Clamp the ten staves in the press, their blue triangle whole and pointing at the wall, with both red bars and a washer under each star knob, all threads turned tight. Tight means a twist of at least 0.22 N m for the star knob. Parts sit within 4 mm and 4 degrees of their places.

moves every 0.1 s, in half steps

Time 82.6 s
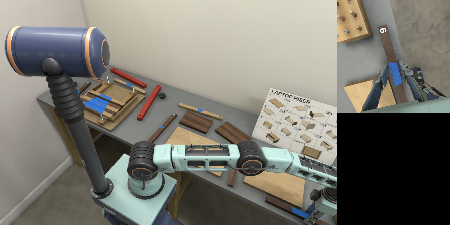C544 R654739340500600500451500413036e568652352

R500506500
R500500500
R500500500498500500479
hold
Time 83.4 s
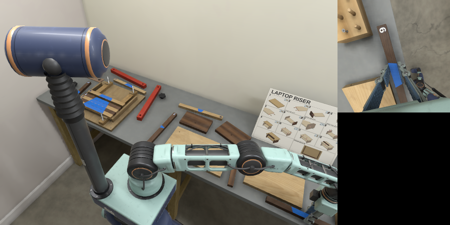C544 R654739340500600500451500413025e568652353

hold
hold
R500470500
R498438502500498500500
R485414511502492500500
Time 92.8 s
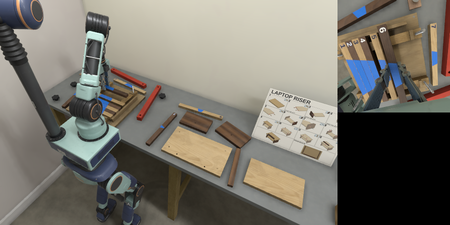C544 R399718542500600500550500587025e425592479

R504530498
R502524500
R502516500
R502508500
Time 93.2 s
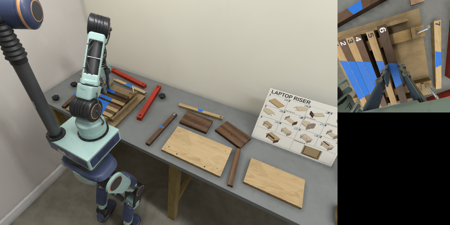C544 R399723542500600500549500587025e426594482

R500502500
hold
R500500500
hold
R500500500
hold
R500502500
R496512500
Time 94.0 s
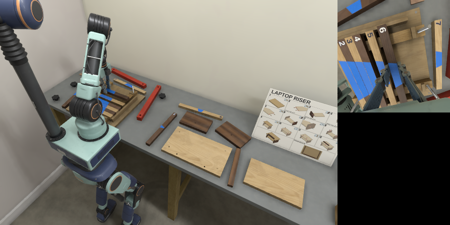C544 R399724542500600500550500587025e426594482

R494522498
R496526498
R498524498
R497514492
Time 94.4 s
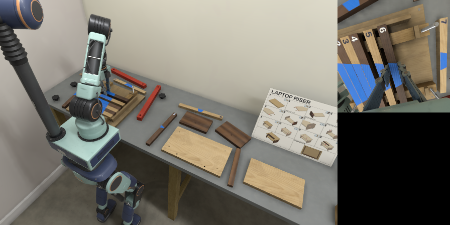C544 R399729542500600500549500587025e425597485

R493504487
R491500481
R491500485
R495500492498500500500
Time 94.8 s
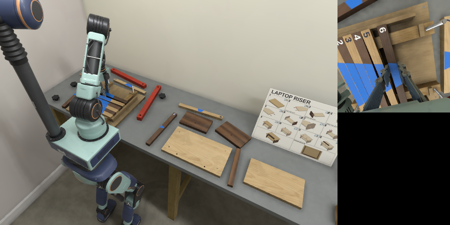C544 R397729539500600501550499587025e424596484

hold
hold
hold
hold
hold
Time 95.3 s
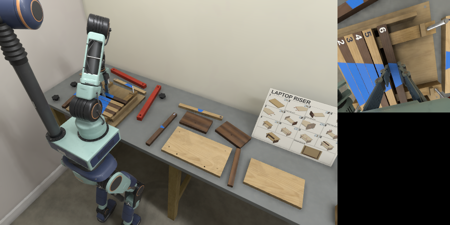C544 R397729538500600500550500587025e424596484

R500500500500500498510
R500500500500500498505
hold
hold
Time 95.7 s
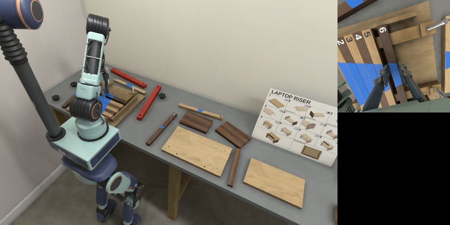C544 R397729538500600500550500587030e424596484

hold
hold
R504472504
R513446515500502500506
R535450539
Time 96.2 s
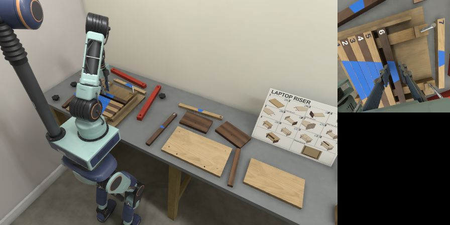C544 R399722540501600500550499586033e424593482

R560474564500504502500
R572494579498506502500
R572504581
R572508583500504498500
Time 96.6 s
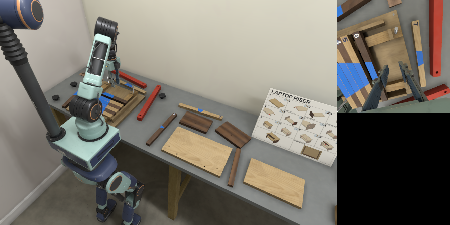C544 R414721558499600499553501585036e432600487

R572508581502504498500
R572510579502504498500
R571514575502506498500
R550532554
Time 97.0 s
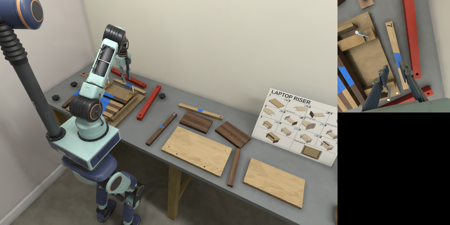C544 R428723573500600499556501583036e437612496

R524542528
R507532511
R502512504502500500500
R498502500
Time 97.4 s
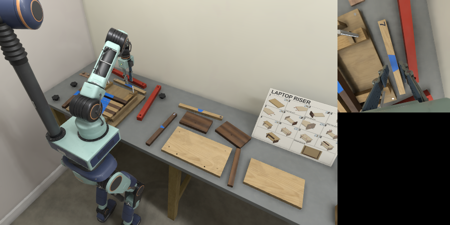C544 R431729577500600500556500583036e438618500

hold
hold
R500500500
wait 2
R500516500
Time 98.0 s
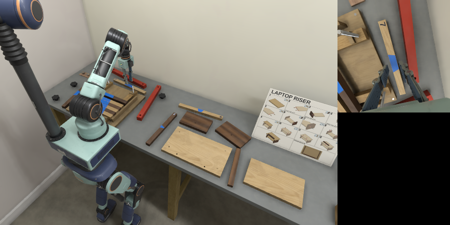C544 R431729577500600500556500583036e438618500

R498532502
R498536502
R500530502
R500526500
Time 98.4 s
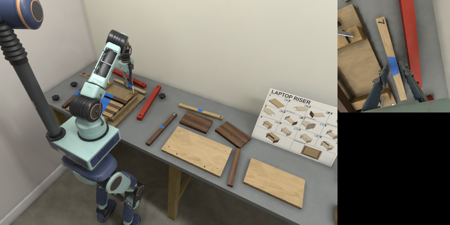C544 R431736577500600500556500583036e438621502

R500524500
R500516498
R500506500
R500500500
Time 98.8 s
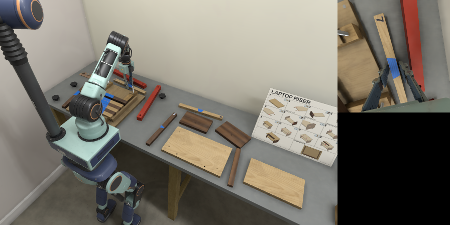C544 R431740577500600500556500583036e439623503

R500500500500500500479
hold
hold
hold
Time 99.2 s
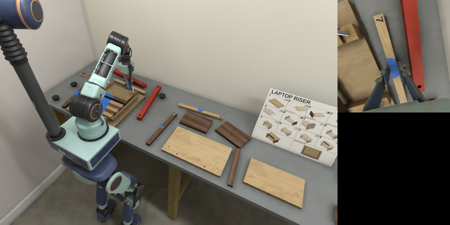C544 R431740577500600500556500583026e439623503

hold
hold
R500470500
R500438500
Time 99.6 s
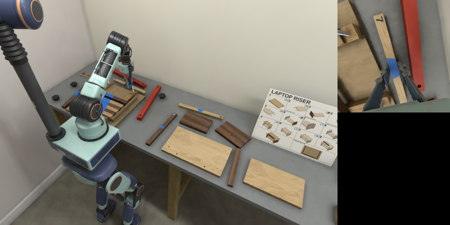C544 R431737577500600500556500583025e438622502

R498410496
R491402489e498450466
R478404472500498500500
R465416451500496500500
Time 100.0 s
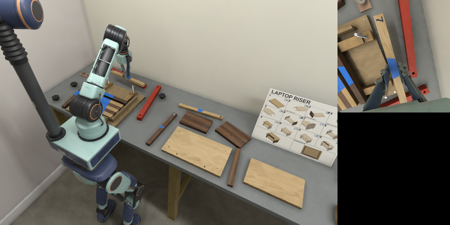C544 R428717574500600500556500583025e438610494

R451444432498496500500
R444470420498494500500
R440492415498494500500
R438504415498494502500
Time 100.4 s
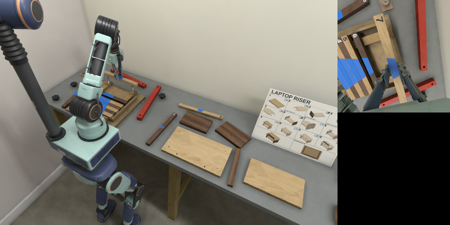C544 R417709558501600501552499585025e432596482

R445528426498496502500
R460550443498496500500
R476560466
R487556483
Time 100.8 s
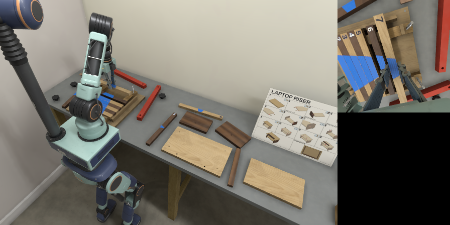C544 R408717545501600500550500587025e429593480

R496536494500500502500
R500514500
hold
R500500500
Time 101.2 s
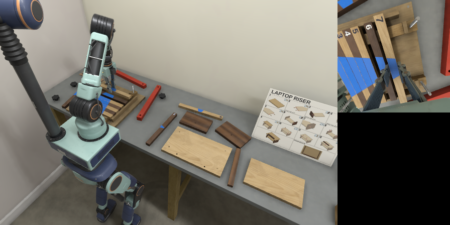C544 R407723544500600500550500587025e429595482

hold
R500500500
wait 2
R500512500
R500524502
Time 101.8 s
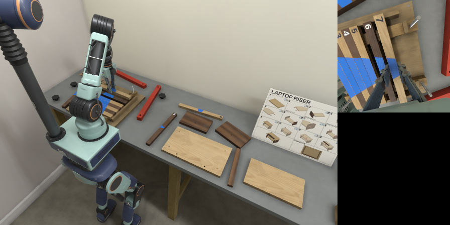C544 R407725544500600500550500587025e429596483

R500528502
R498522500
R497512492
R493504485
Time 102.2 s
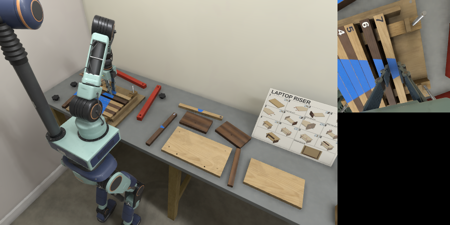C544 R407729543500600500550500587025e429598485

R491500483
R491500485
R495500490
hold
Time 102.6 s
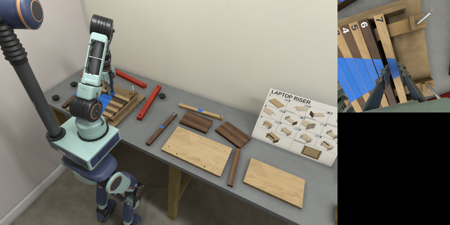C544 R405730541500600500550500587025e428596484

hold
hold
R500500500500500500510
R500500500500500500505
hold
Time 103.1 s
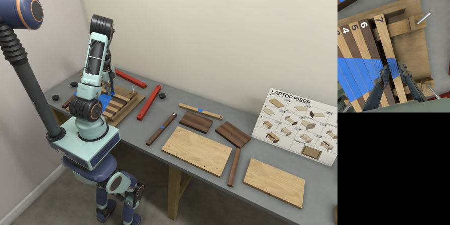C544 R405729541500600500550500587030e428596484

hold
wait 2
R496476502500502500500
R486454503500508500506
R459452509500526500500
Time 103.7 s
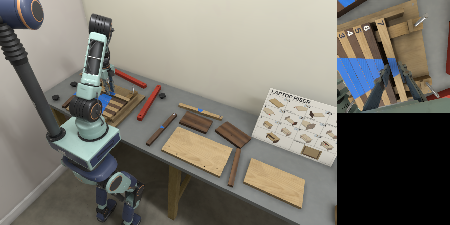C544 R404724541500600500552500585031e427594481

R431466513500544500500
R411484518500554498500
R404498519500558498500
R404506519500560500500
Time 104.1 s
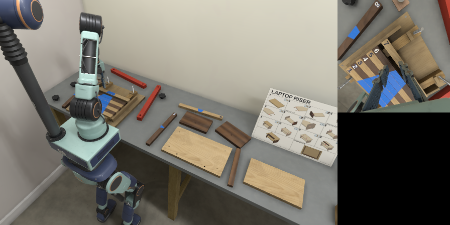C544 R386720544501600500580499560036e415594484

R404506519500562502500
R404504519502562500500
R406504519502560500500
R404504519502560500500
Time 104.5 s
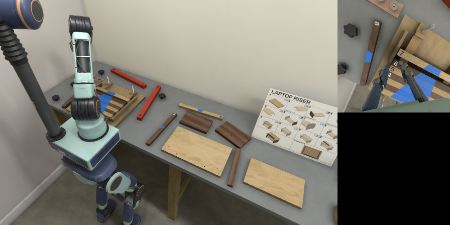C544 R368721548501600500597499523036e401598489

R407506517502560500500
R409510517502558500500
R416518518502554500500
R445530512500538502500
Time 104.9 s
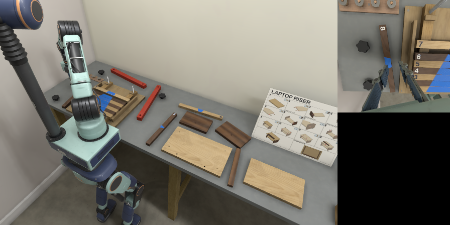C544 R345724552501600500597499474036e386605492

R474538504500518502500
R492528501502506502500e497514512
R498512502
hold
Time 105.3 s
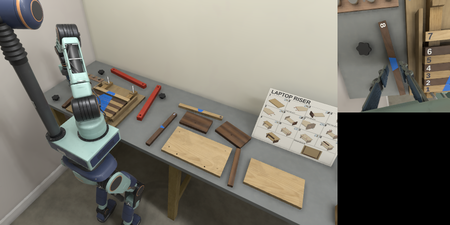C544 R341729553500600500594500466036e384609495

R502500500
hold
hold
R500516498
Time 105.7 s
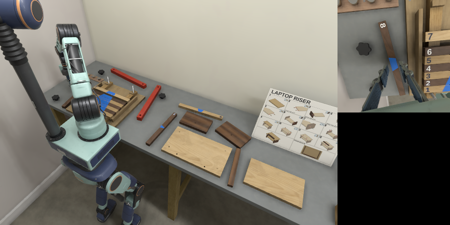C544 R342729553500600500594500466036e384609495

R500532498
R500536498
R500530498
R500528500
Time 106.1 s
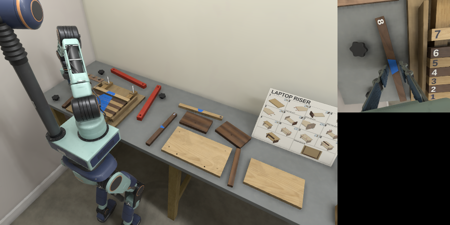C544 R342737552500600500594500466036e383612497

R500526500
R500516500
hold
hold
R500500500500500500479
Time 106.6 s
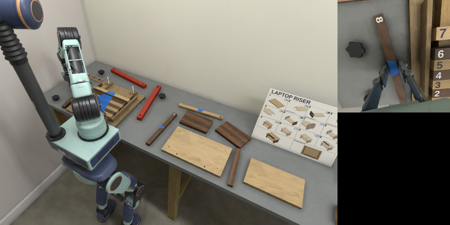C544 R342740552500600500594500466036e382614498

hold
hold
hold
hold
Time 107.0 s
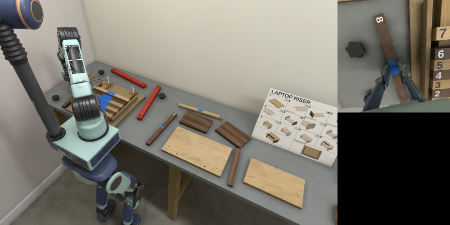C544 R342740552500600500594500466025e382614498

hold
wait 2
R498468500
R502436500500498500500
R518416499500488500500
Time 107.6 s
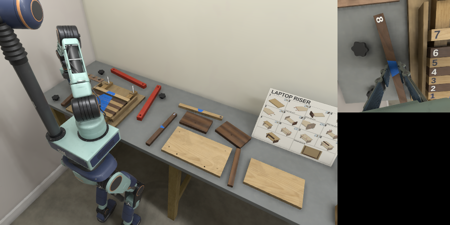C544 R342733552500600500594500467025e383610496

R540416499500476500500
R572442497498460500500
R599472495498444498500
R609492496498438500500
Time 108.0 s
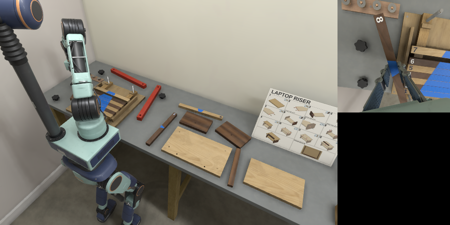C544 R356721552500600500600500495025e395601491

R611494496498436500500
R611494494498436500500
R609496494500436500500
R607496496500436498500
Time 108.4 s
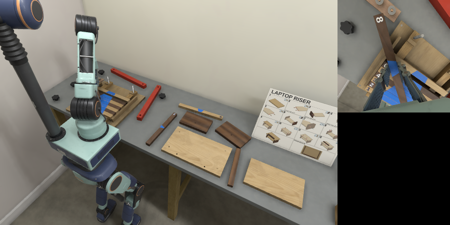C544 R377719551499600500593500537025e412597488

R611494496498434498500
R609494496498436500500
R603498495500440500500
R577514495500454498500e555510494
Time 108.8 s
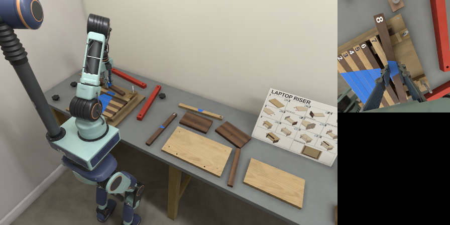C544 R402719550500600500565500576025e426595484

R546530497498472498500e535518509
R520528499498488500500
R504512500500496500500
R500502500
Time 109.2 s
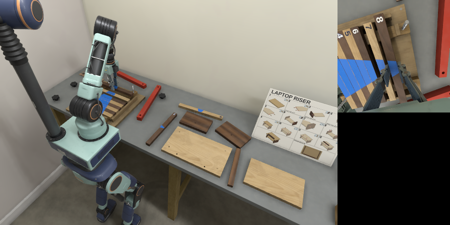C544 R410723550500600500549500587025e431598485

hold
hold
R500510500
R500520500
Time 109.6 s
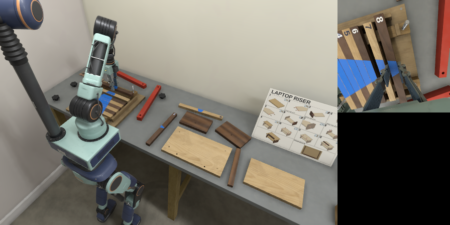C544 R410724550500600500549500587025e431599486

R500520500
R500518500
R500516500
R500514498
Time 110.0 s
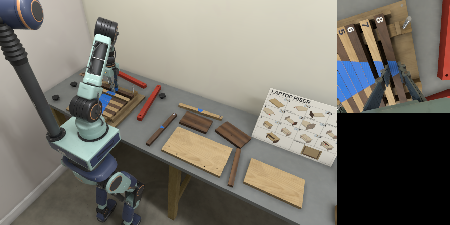C544 R411729550500600500549500587025e432601488

R496508494
R493502487
R491500483500500500500
R489500483
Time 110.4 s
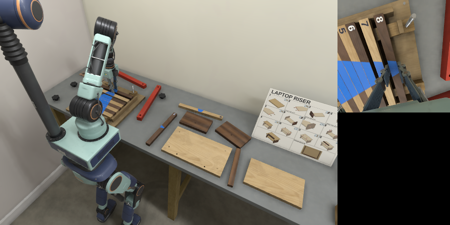C544 R409730548500600500549500587025e431600487

hold
hold
hold
R500502500500500500510
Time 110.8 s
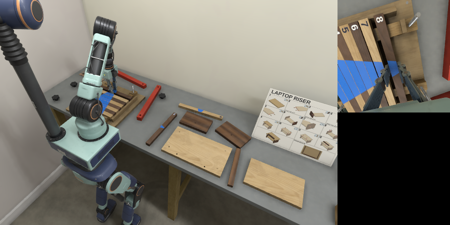C544 R409730547500600500549500587025e431599487

R500500500500500500505
hold
hold
hold
hold
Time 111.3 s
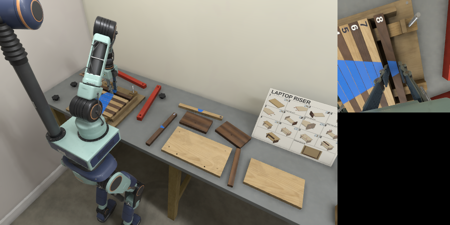C544 R409730547500600500549500587030e431599487

R502472498
R506440496
R523418494
R545418489500500500506
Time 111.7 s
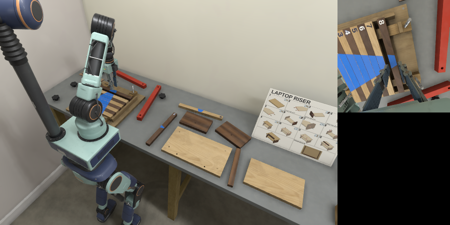C544 R412716546500600501549499587031e431594480

R571440483
R592466477498498500500
R604492473
R604508473
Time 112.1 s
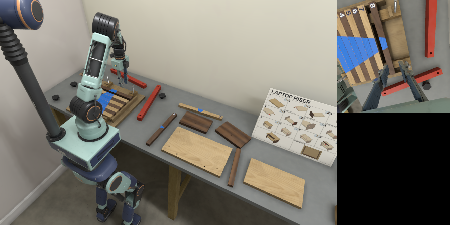C544 R432710541500600500548500588036e436589470

R604514471500498500500
R604514471
R604512471
R604512473
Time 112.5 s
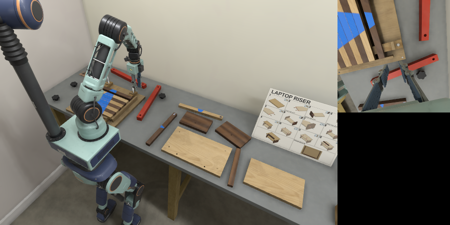C544 R455713535500600500547500588036e445590465

R604514473500498498500
R602514473
R604512473
R606512472
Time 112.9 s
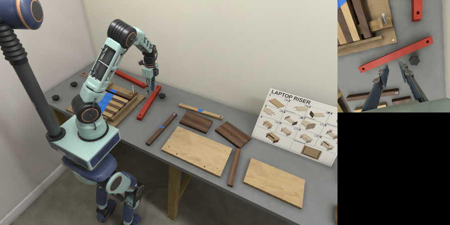C544 R478716529500600500547500589036e454594462

R604512471500498500500
R602512473
R602514473
R602514473500498498500
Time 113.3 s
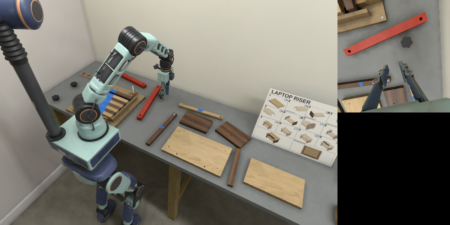C544 R501719523499600500545500589036e464600459

R602512473
R604512473e549542485
R604512473
R602514473500498500500
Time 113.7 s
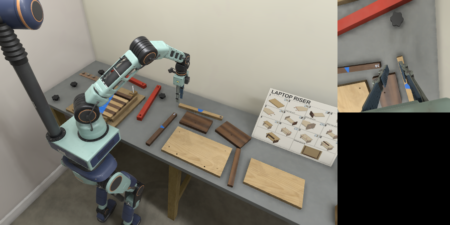C544 R524721517499600500545500590036e475609456

R604514473
R604514473500498498500
R602512473
R600514473
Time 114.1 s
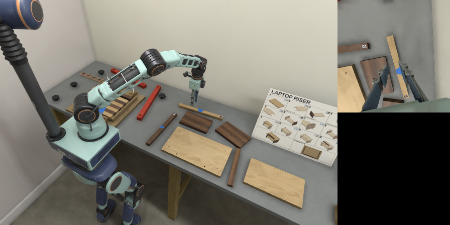C544 R546724511499600500543500590036e484622456

R576524481
R547530489
R520520497
R506508500
